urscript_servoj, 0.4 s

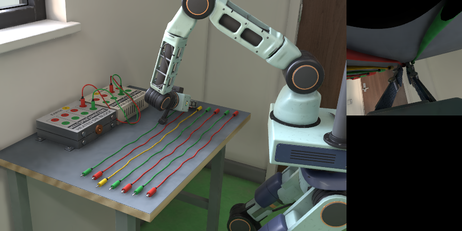R joints -4 53 -9 112 -65 66 -18, 382 -276 19, -28 -88 -38, 95 -31 0, 13. Torso joints 288. Base. Camera 200 1249 640, 15 -90 -40, -98 -18 3
servoj([-0.0730, 0.9283, -0.1646, 1.9551, -1.1394, 1.1481, -0.3226])
rq_move(232)
set_torso([0.288])
set_base([0.000, 0.000, 0.0000])

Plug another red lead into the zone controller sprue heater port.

servoj([-0.0661, 0.8869, -0.1575, 1.9715, -1.1227, 1.1404, -0.3384])
rq_move(255)
